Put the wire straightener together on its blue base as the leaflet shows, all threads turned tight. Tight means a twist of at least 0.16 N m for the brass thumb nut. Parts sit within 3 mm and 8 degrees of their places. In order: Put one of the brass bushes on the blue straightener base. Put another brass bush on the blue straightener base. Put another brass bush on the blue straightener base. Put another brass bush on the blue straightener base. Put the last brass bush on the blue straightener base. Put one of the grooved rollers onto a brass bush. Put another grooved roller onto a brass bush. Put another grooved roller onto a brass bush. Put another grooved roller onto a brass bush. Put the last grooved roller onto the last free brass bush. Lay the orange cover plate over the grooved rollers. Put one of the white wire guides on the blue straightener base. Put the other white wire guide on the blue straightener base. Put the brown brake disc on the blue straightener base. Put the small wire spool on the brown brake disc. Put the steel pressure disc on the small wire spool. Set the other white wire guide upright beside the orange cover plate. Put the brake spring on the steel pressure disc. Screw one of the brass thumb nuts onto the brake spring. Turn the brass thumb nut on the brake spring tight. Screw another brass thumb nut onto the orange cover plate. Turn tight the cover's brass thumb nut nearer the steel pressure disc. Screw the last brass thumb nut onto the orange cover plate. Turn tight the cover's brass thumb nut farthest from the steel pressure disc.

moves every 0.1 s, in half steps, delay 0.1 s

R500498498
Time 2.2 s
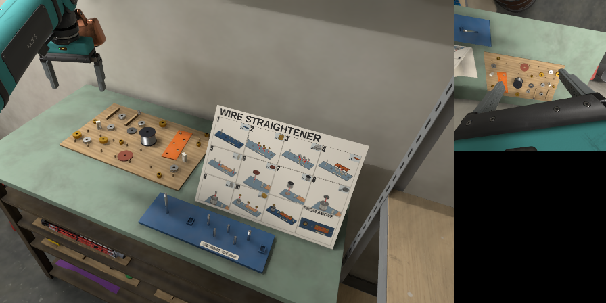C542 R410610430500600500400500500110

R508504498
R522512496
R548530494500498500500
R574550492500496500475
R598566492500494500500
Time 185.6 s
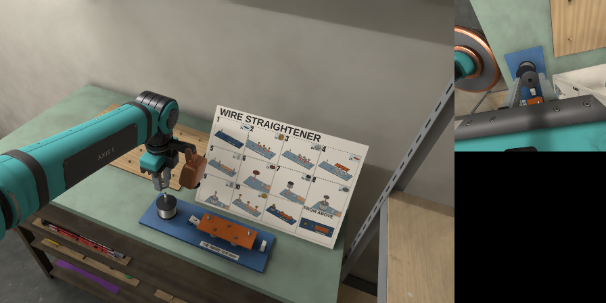C542 R467660394500600500538500593035

R506508487
hold
hold
hold
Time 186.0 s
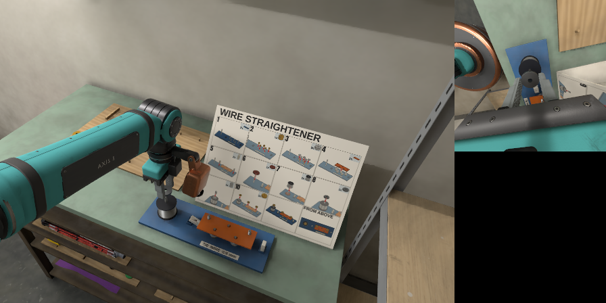C542 R469663390500600500538500593035

hold
R499498498
R499502498
R499506498
R499508498
R499510498
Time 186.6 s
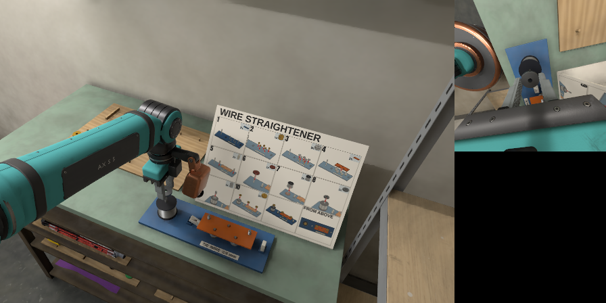C542 R469663390500600500538500593035

R499510498
R499512498
R499512498
R499512498
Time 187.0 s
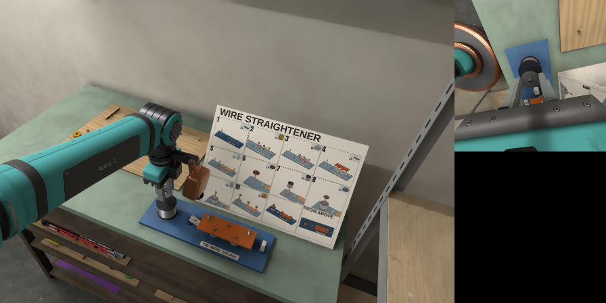C542 R469665390500600500538500593035

R499512498
R499512498
R499512498
R499512498
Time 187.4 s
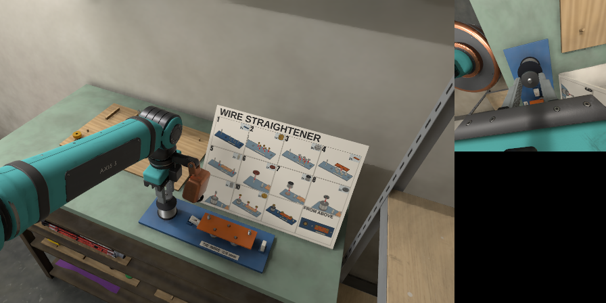C542 R469667390500600500538500593035

R499516498
R499520498
R499492498
hold
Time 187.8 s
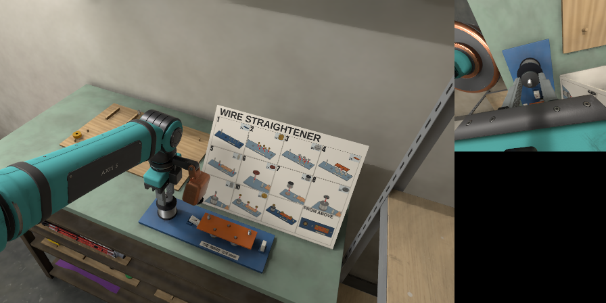C542 R469670390500600499538501593035

hold
hold
hold
hold
hold
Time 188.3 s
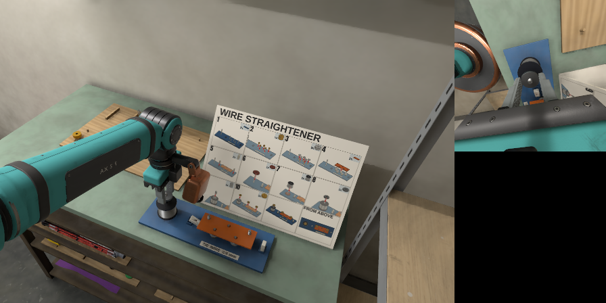C542 R469668390500600500538500593035

hold
R499498498
R499502498
R499506498
R499510498
R499512498
R499512498
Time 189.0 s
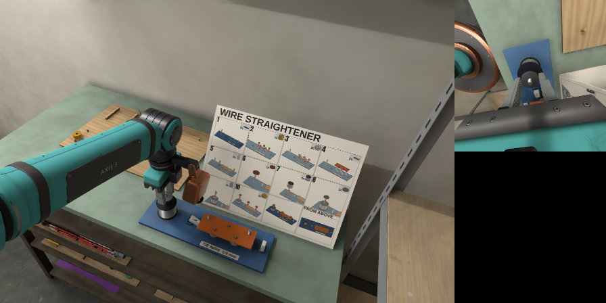C542 R469669390500600500538500593035

R499512498
R499510498
R499510498
R499512498
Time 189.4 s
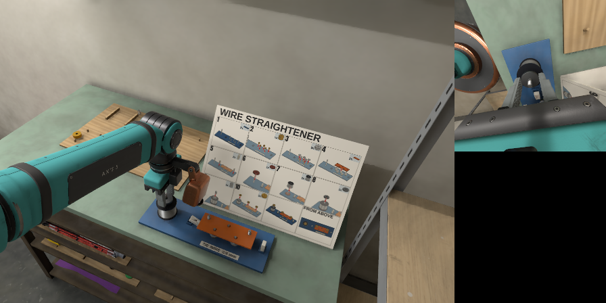C542 R469671390500600500538500593035

R499512498
R499510498
hold
R499502498
